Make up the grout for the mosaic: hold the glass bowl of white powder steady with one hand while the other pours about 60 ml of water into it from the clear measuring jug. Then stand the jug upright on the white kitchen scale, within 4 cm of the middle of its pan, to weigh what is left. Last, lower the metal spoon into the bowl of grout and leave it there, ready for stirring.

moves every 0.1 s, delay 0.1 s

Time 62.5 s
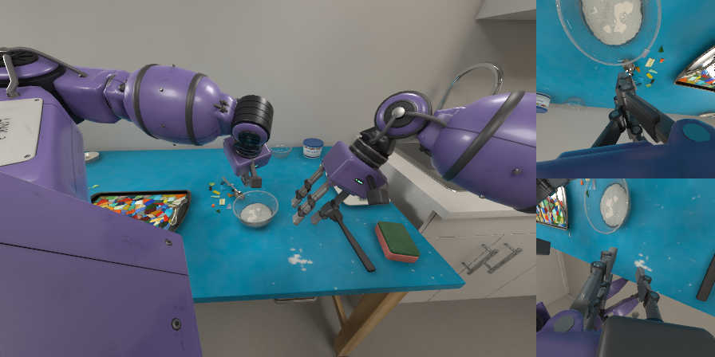C534 R524579323450587503587550496042e603534253 L481579363479581554414512450000e411516326

hold
hold
hold
hold
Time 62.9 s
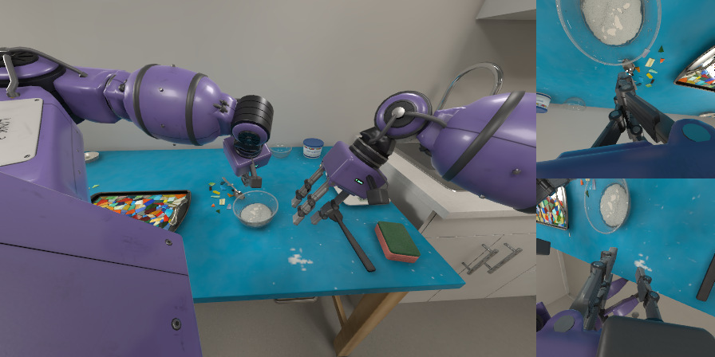C534 R524579323450587503587550496042e603534253 L481579363479581554414512450000e411516326

hold
hold
hold
hold
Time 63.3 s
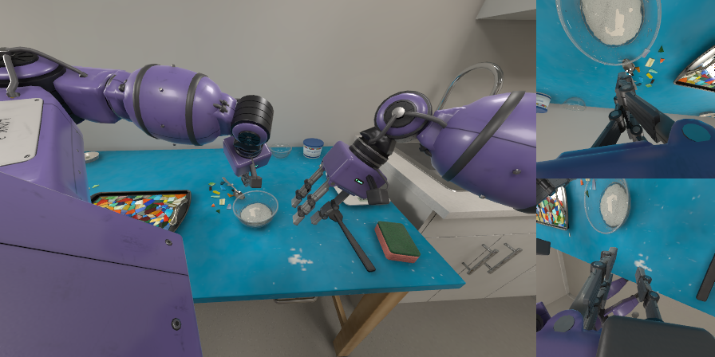C534 R524579323450587503587550496042e603534253 L481579363479581554414512450000e411516326

hold
hold
hold
hold
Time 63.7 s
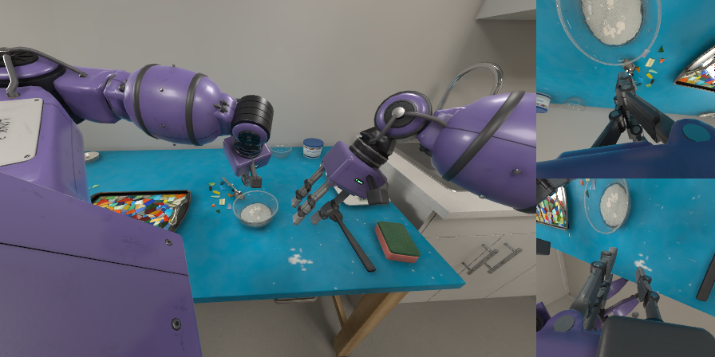C534 R524579323450587503587550496042e603534253 L481579363479581554414512450000e411516326

hold
hold
hold
hold
